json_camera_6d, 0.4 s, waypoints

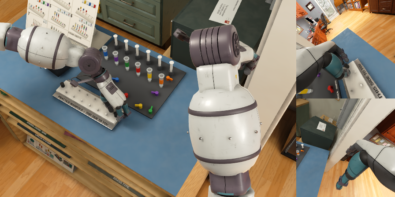R 211 -51 881, 2 57 82, 76 -54 36, 119, tips 21 -14 152, 30 130 154, 6 130 155. L -134 57 1348, 0 57 82, -79 -50 35, 30, tips 21 -33 153, 34 -83 154, 9 -83 155. Base. Camera 1189, -2 -57 -82
{"right": {"position": [0.211, -0.051, 0.881], "rotation": [-0.647, -0.618, 0.445, 0.762, -0.539, 0.359], "gripper": 0.119, "thumb": [0.021, -0.014, 0.152], "index": [0.030, 0.130, 0.154], "middle": [0.006, 0.130, 0.155]}, "left": {"position": [-0.134, 0.057, 1.348], "rotation": [-0.612, 0.651, -0.449, -0.791, -0.501, 0.352], "gripper": 0.030, "thumb": [0.021, -0.033, 0.153], "index": [0.034, -0.083, 0.154], "middle": [0.009, -0.083, 0.155]}, "base": [0.000, 0.000, 0.000]}

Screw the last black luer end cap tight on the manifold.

{"right": {"position": [0.212, -0.051, 0.881], "rotation": [-0.647, -0.618, 0.446, 0.762, -0.539, 0.359], "gripper": 0.119, "thumb": [0.021, -0.014, 0.152], "index": [0.030, 0.130, 0.154], "middle": [0.006, 0.130, 0.155]}, "left": {"position": [-0.135, 0.058, 1.347], "rotation": [-0.196, 0.804, -0.561, -0.980, -0.154, 0.122], "gripper": 0.029, "thumb": [0.021, -0.032, 0.153], "index": [0.033, -0.084, 0.154], "middle": [0.009, -0.084, 0.154]}, "base": [0.000, 0.000, 0.000]}
